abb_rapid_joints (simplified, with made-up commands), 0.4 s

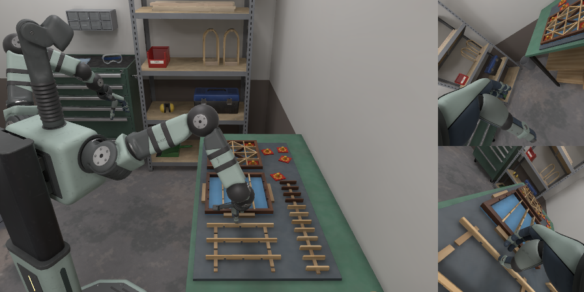R joints 136 45 -60 100 -61 -16 -76, 323 -507 59, 0 1 -100, 87 49 0, 17, tips 12 24 105, 20 54 105, 5 54 105, -8 34 55. L joints 161 24 27 124 35 -4 -6, 483 183 254, 0 0 -100, -100 0 0, 81, tips 13 10 103, 18 -89 104, 3 -89 105, -11 -90 102. Torso joints 710. Base. Camera -469 -877 834, 76 43 -48, 49 -87 1
T_ROB_R: MoveAbsJ [135.9,45.1,-60.2,99.9,-61.2,-16.2,-75.6], v10, fine, tool0;
T_ROB_R: g_MoveTo 17.1;
T_ROB_R: Set_thumb [12.4,24.4,104.5];
T_ROB_R: Set_index [19.5,53.9,105.1];
T_ROB_R: Set_middle [5.3,54.4,105.4];
T_ROB_R: Set_ring [-8.3,33.5,55.3];
T_ROB_L: MoveAbsJ [160.9,23.7,27.0,123.6,35.3,-4.1,-6.0], v10, fine, tool0;
T_ROB_L: g_MoveTo 80.6;
T_ROB_L: Set_thumb [12.6,10.3,103.3];
T_ROB_L: Set_index [17.8,-89.0,104.3];
T_ROB_L: Set_middle [3.4,-89.5,105.3];
T_ROB_L: Set_ring [-10.6,-90.1,102.1];
Set_torso [709.9];
Set_base [0.0,0.0,0.0];

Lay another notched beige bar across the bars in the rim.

T_ROB_R: MoveAbsJ [134.8,46.2,-59.2,98.8,-61.0,-16.5,-76.3], v20, fine, tool0;
T_ROB_R: g_MoveTo 16.9;
T_ROB_R: Set_thumb [12.4,24.3,104.5];
T_ROB_R: Set_middle [5.3,54.7,105.4];
T_ROB_R: Set_ring [-8.4,34.3,54.7];
